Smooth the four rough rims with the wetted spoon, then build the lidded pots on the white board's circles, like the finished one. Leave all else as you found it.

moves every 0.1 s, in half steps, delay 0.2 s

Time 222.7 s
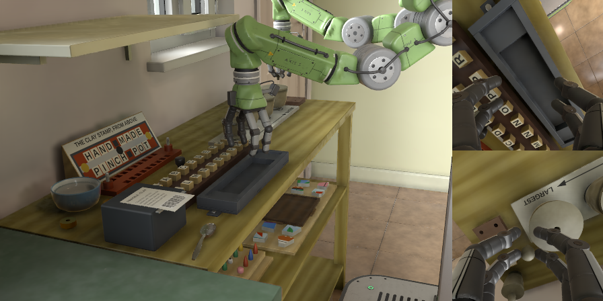C518 R546581709500600501425500434017t519484647i518516646m482517647r482483647e605544665 L509596548500600500551500414073t519545646i518456646m482456646r482545646e584552553

R492498475
hold
Rm500496499
Rr500503498
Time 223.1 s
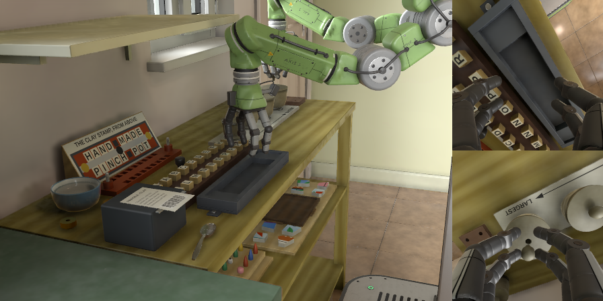C518 R542580700500600500425500434017t519484647i518516646m482517647r482483647e604544662 L509596548500600500551500414073t519545646i518456646m482456646r482545646e584552553

hold
hold
hold
R500508500m500496498r500504499
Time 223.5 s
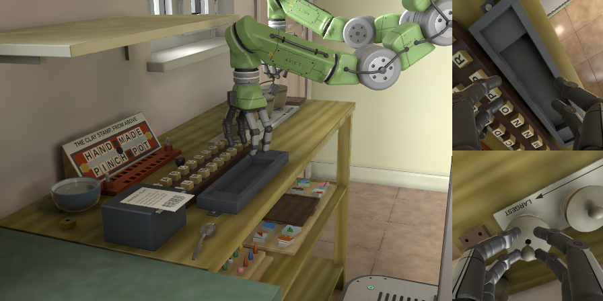C518 R542580700500600500425500434017t519484647i518516646m482517647r482483646e604544663 L509596548500600500551500414073t519545646i518456646m482456646r482545646e584552553

R501518502
R501522502e500512500
R502522499m500496499e502508499
R502518499e503504497
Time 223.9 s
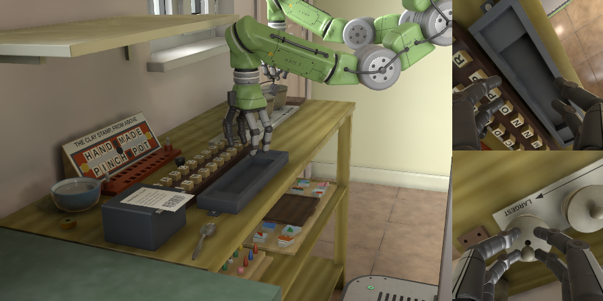C518 R542583701500600500425500434017t519484647i518516646m482517646r482483646e604546663 L509596548500600500551500414073t519545646i518456646m482456646r482545646e584552553

R504514499e502504499
R502508499e500502500
R502506499r500505499e500500500
Re500498500
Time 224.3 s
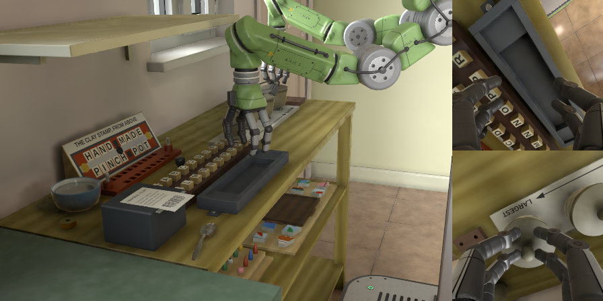C518 R542587701500600500425500434017t519484647i518516646m482517647r482483646e605546662 L509596548500600500551500414073t519545646i518456646m482456646r482545646e584552553

R502500499m500495499
hold
hold
R502500499t500498500i500502500m500497498r500503499
